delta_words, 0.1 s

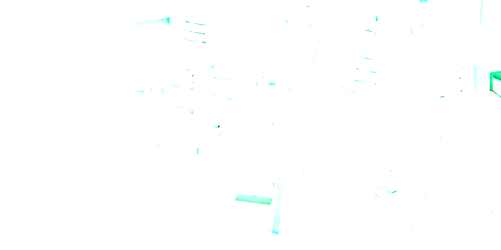R 317 224 1094, 0 100 0, 79 0 62, 128. L 13 343 1049, 0 100 0, 91 0 -42, 21. Base. Camera 403, 0 36 93, 100 -1 0

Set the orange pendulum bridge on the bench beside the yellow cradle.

R right 0 L right 1 up 25 near 7 tipaway 0 open 6 B500500500
